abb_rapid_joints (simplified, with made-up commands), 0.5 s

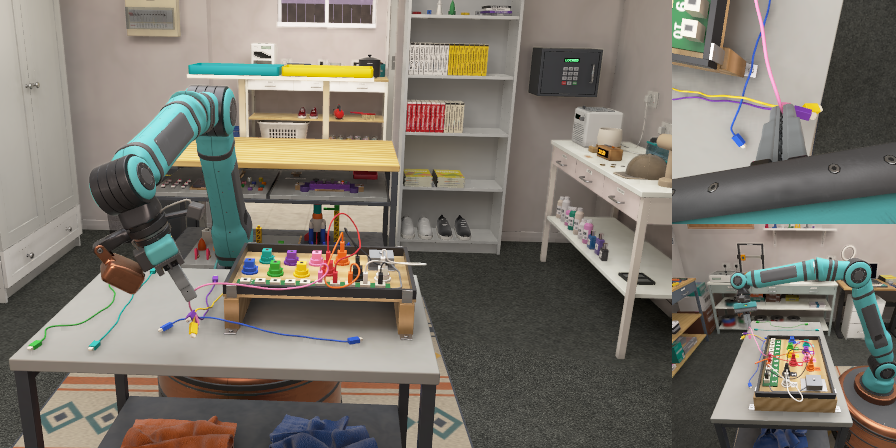R joints -20 22 79 23 91 63, 755 351 116, -30 30 -90, 70 72 1, 1. Camera 1610 1023 568, -87 -39 -29, -42 91 2
MoveAbsJ [-20.5,21.7,78.5,22.8,90.7,62.6], v10, fine, tool0;
g_MoveTo 1.2;

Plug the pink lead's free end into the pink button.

MoveAbsJ [-21.7,20.5,79.9,18.5,87.2,64.8], v40, fine, tool0;
g_MoveTo 0.0;
